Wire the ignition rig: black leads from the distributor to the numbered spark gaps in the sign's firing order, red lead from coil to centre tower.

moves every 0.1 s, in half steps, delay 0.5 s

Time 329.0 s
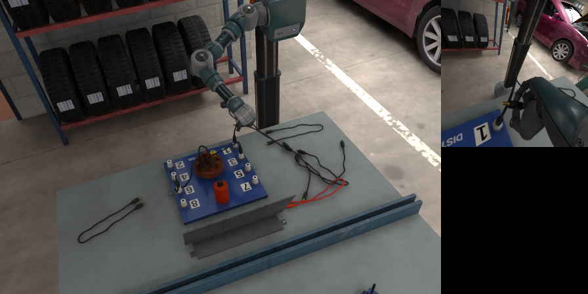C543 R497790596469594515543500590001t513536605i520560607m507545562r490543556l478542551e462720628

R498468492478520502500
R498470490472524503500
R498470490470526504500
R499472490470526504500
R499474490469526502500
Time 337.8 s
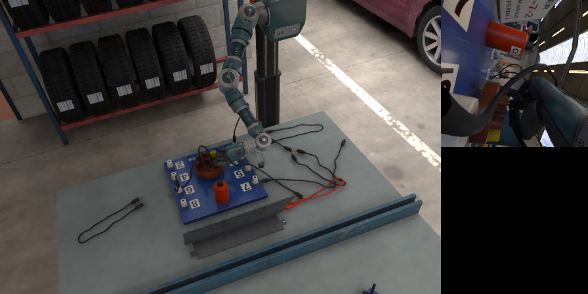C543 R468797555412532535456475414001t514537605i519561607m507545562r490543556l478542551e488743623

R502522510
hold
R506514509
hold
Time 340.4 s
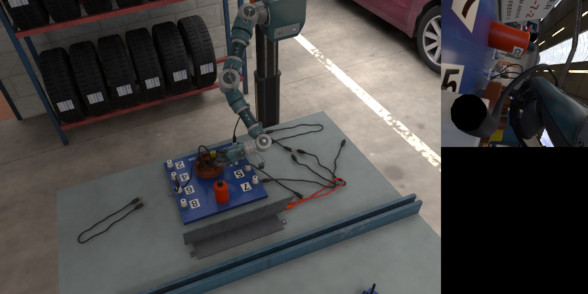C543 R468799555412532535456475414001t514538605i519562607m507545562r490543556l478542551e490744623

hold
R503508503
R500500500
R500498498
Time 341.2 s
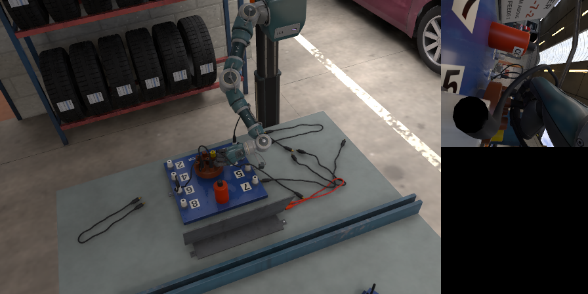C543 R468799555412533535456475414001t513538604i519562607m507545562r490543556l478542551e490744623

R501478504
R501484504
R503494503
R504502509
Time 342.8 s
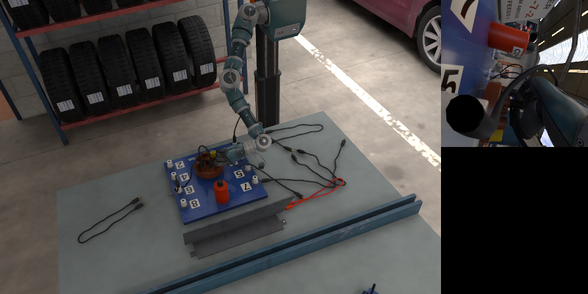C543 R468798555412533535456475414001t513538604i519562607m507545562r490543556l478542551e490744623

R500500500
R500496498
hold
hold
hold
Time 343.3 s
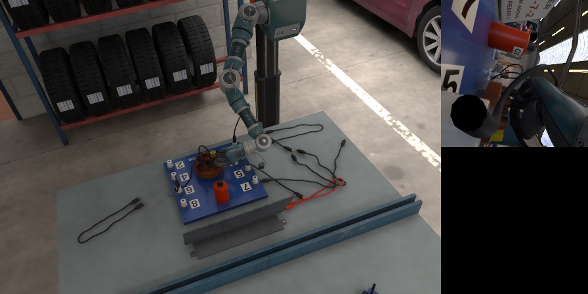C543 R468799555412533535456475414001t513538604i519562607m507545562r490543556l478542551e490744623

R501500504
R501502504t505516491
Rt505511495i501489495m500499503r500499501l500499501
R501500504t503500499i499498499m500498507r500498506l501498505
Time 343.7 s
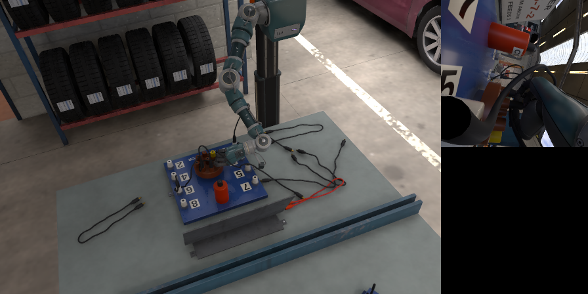C543 R468798555412533535456476413002t514536605i520560607m507545562r490543556l478542551e490744623

Rt503492501i498506501m500499507r500499506l501497506
Rt503492501i498507501m500499508r500499505l501498507
Rt503492502i498507501m500500506
R501500504t502494501i499503500r500500502
Rt502495501m499500503r500500502
Ri500499500m499501503r500500502l500500501
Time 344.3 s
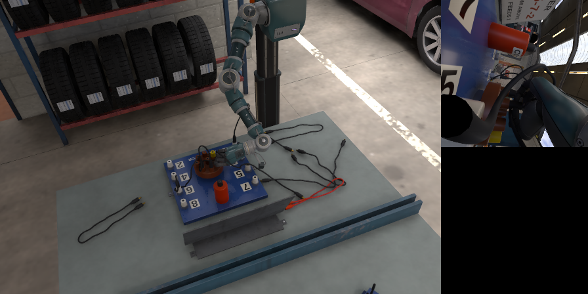C543 R468798554412532535457476413003t515534605i519561607m507544567r490541560l478540553e489744623

Rt501499500m499501503
R501498504m500501504r500499501
R515492500t500502499r500499501
R531480500m500501503
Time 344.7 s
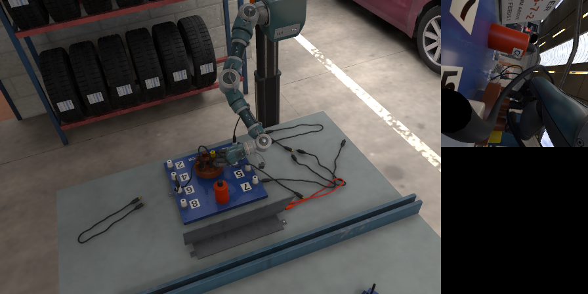C543 R468798554412532535457476413015t517525607i517568608m507543572r490541564l479539559e489744623

R553466505t499502500m500501500
R563454513t499502500m500500499
R556458517m500500498e503484489
R537468517
R527476516
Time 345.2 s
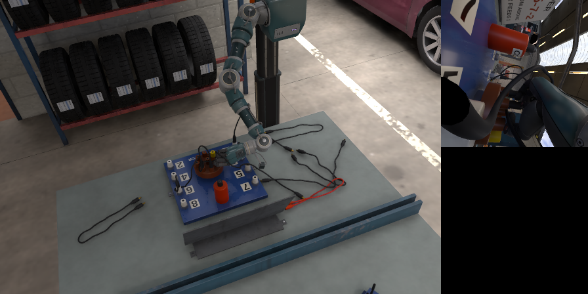C543 R469798554412532535457476413016t518524607i517567608m506543575r490540565l478539560e490744623

R524476514
R528476513e510456475
R528478513500500500500e520422458
R522472515e529404451
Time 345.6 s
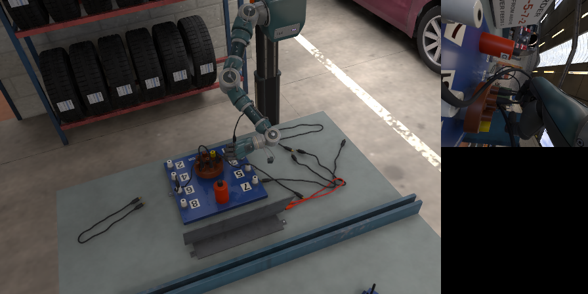C543 R479791556412533535457476413014t517527606i517567608m506544575r490540566l478539560e490741621

R519474518500502500500e530420463
R519472520e527436475
R521474519e526450481
R521474517e527454483
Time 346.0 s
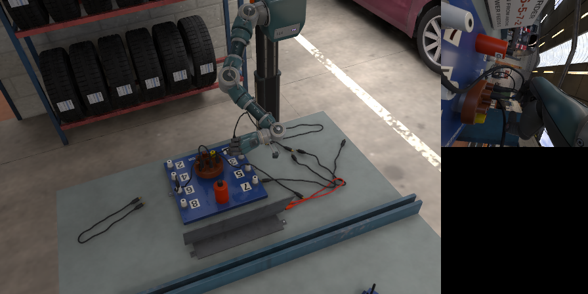C543 R485786558412533534457476413013t517527606i517567608m506544574r490540566l478539560e490737619

R516482513e522470488
hold
hold
hold
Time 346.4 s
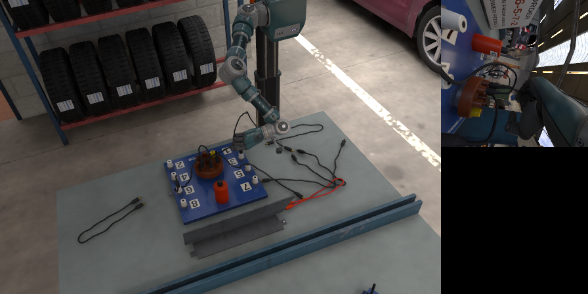C543 R489781561412532534457476413013t517527606i517567608m506544574r490540566l478539560e495721612

hold
B501499502
B504496509
B508491522
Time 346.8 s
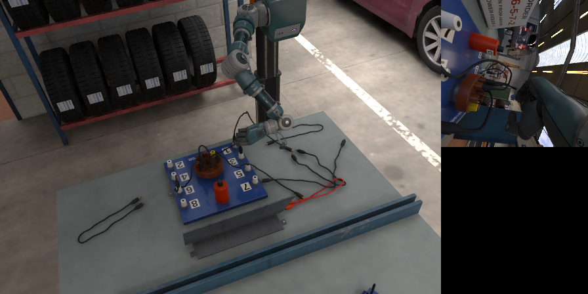C543 R493778563412532535457476413013t517527606i517567608m506544574r490540566l478539560e498713609

B514485537
R502500500 B520480550
B525476561
B529473570
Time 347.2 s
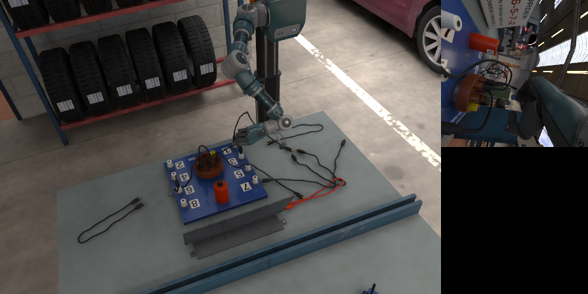C543 R492778563412532535457476413013t517527606i517567608m506544574r490540566l478539560e498714609

B531470577
B532469580
B533469581
B532470579
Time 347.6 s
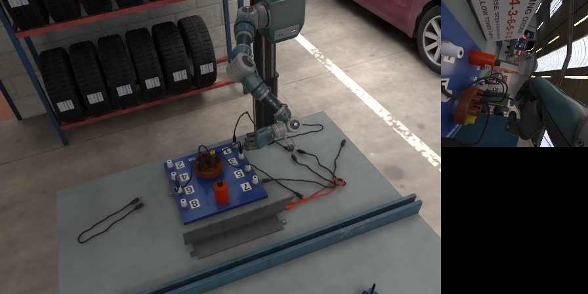C543 R503778552409533527465476410013t517527606i517567608m506544574r490540566l478539560e505714599

B530471575
B527474568
B523477559
B518482547
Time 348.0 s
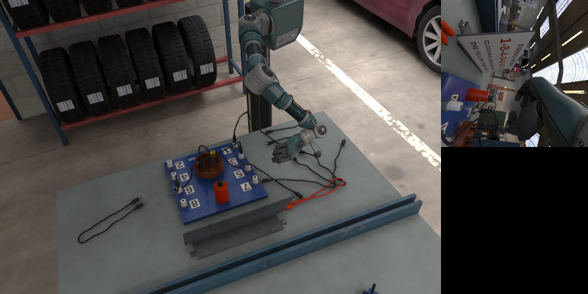C543 R533778530406532507484476404013t517527606i517567608m506544574r490540566l478539560e524714577

B513487533
B508493519
hold
hold
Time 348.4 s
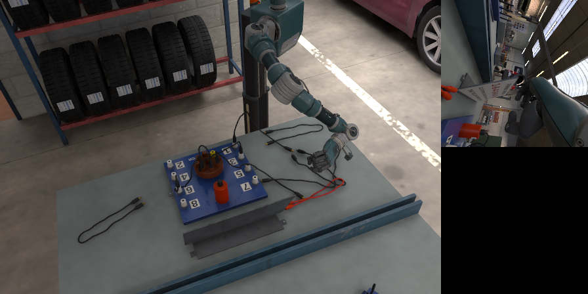C543 R566778515406532487505476403013t517527606i517567608m506544574r490540566l478539560e548713559

hold
hold
hold
hold
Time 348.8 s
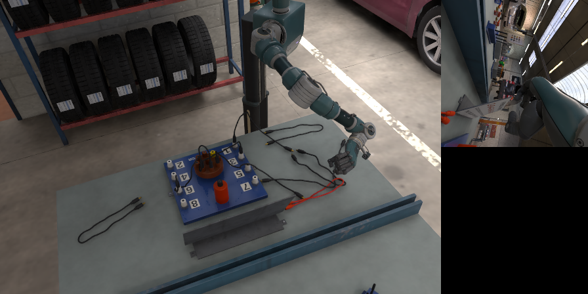C543 R584778511408532478515476404013t517527606i517567608m506544574r490540566l478539560e562713552

hold
hold
hold
R499506502e502510501
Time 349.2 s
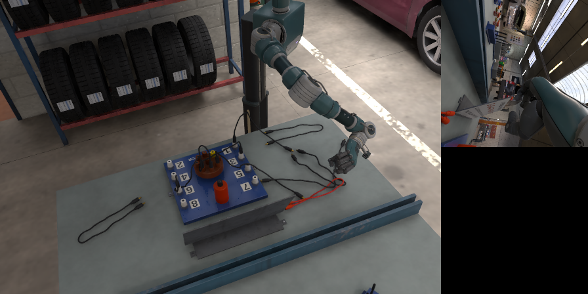C543 R584778511408533478515476404013t517527606i517567608m506544574r490540566l478539560e562713552

R499522502e502526501
R499540502e502544501
R501552504e503554503
R501552504e505554503
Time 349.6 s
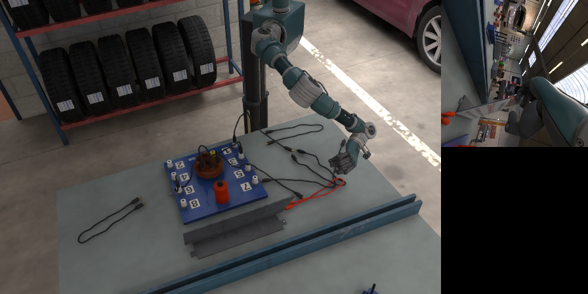C543 R584778511408532477515476404013t517527606i517567608m506544574r490540566l478539560e562714552

R499546504e502550501
R499544502e502548501
R499540502e500544500
R499534504e498540499
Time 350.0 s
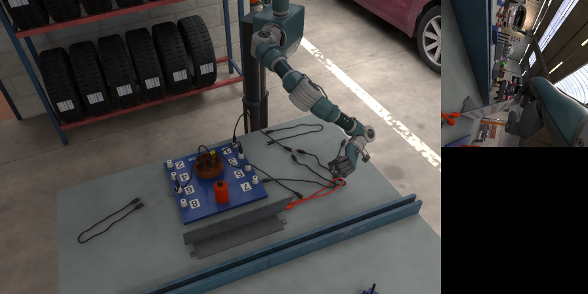C543 R584784511408532478515476404013t517527606i517567608m506544574r490540566l478539560e562718553

R499518504e500526498
Re502512500
hold
hold
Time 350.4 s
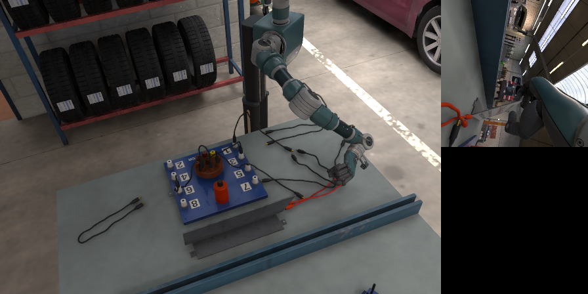C543 R584794511408533477515476404013t517527606i517567608m506544574r490540566l478539560e562728553

hold
R499498502504494501500
R495498503509488504500
R493498506514480507500
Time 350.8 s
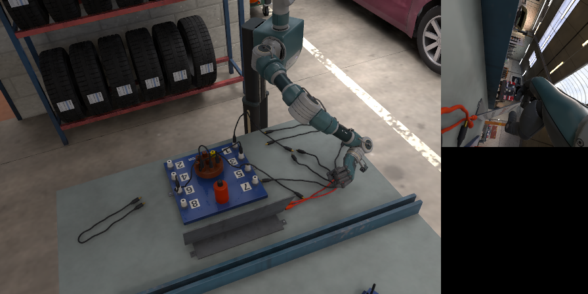C543 R584797511408532477515476404013t517527606i517567608m506544574r490540566l478539560e562733552

R494500508518476508500
R493500506522472507500
R493500506525470508500
R493500506527470508500
R493502506529472509500
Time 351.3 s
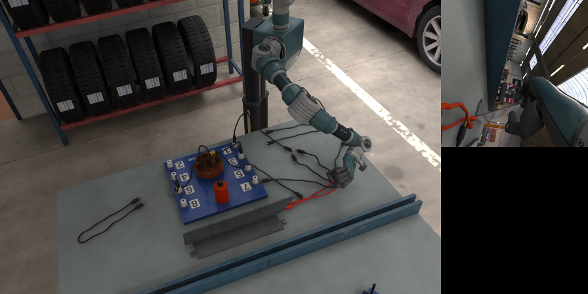C543 R584797511409532475519479404013t517527606i517567608m506544574r490540566l478539560e560732552

R493502506531474509500e449486486
R493502506531474509500e443492488
R491502506531476507500e433502488
R491500504531476507500e438500491
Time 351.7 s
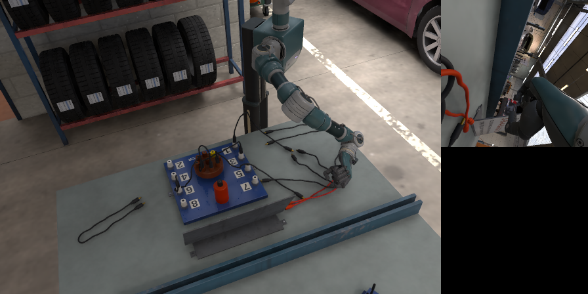C543 R583798511413532463538494408013t517527606i517567608m506544574r490540566l478539560e554727549

R491502504531476509500
R493498504533478508500
R491498504534480510500
R490498502535480510500
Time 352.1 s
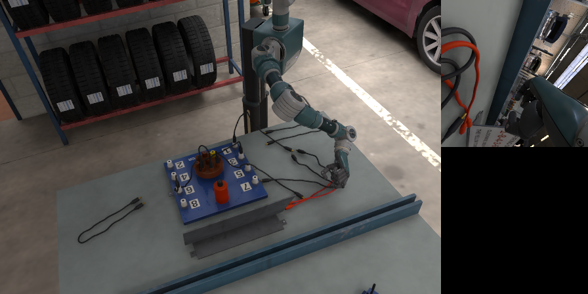C543 R582798511419536453555516418013t517527606i517567608m506544574r490540566l478539560e544724546

R490500502535482508500
R490498502535482508500
R488498503535482510500
R488498503535484510500
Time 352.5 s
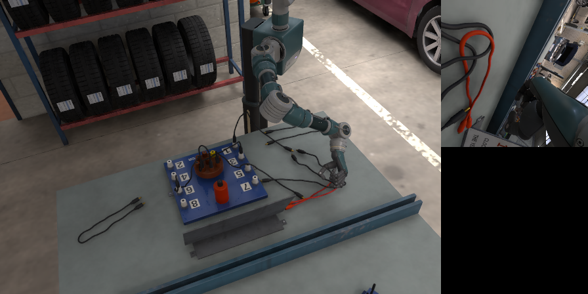C543 R581799511425543449566535433013t517527606i517567608m506544574r490540566l478539560e533722545

R488500503537484507500
R488498503537484507500
R488496501537484507500
R486498502537484507500
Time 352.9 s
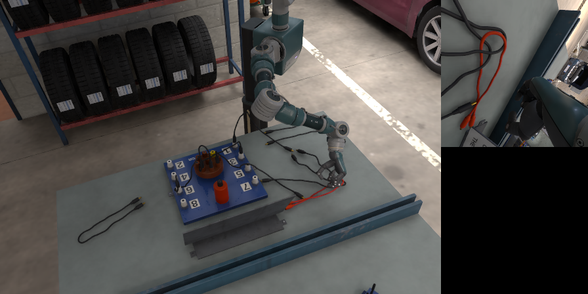C543 R579799512429551450571553454013t517527606i517567608m506544574r490540566l478539560e525719544

R486498502537484507500
R486498503536484505500e498496500
R484498504536482505500
R484498502536482503500
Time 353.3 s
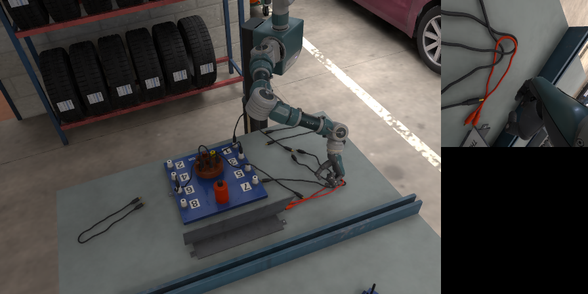C543 R577799512432559456572566478013t517527606i517567608m506544574r490540566l478539560e520718545

R482498503535482501500
R482498501535480501500
R482500503535478499500
R484500502534478497500
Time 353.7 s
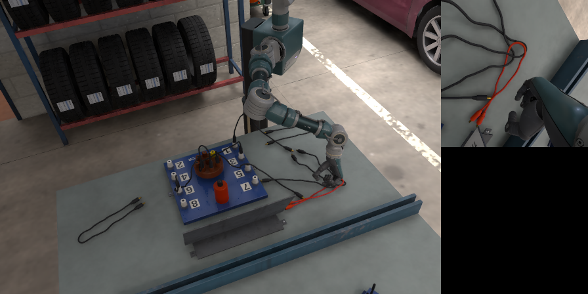C543 R575800512434566464570572504013t517527606i517567608m506544574r490540566l478539560e518718545

R480500503534478497500
R480500501532476496500
R480500501532476494500
R480500501532474494500
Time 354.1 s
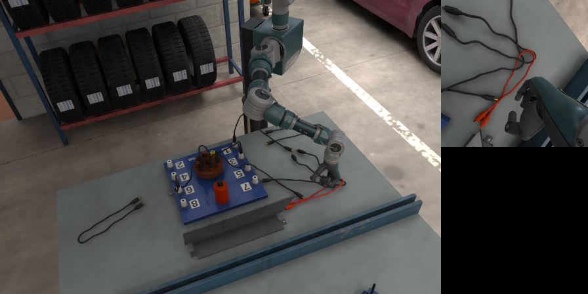C543 R571800512437573473566568531013t517527606i517567608m506544574r490540566l478539560e517718545

R478502503530474495500
R480502503527472493500
R478502503527472493500
R478502502527470493500t500497500i500503500
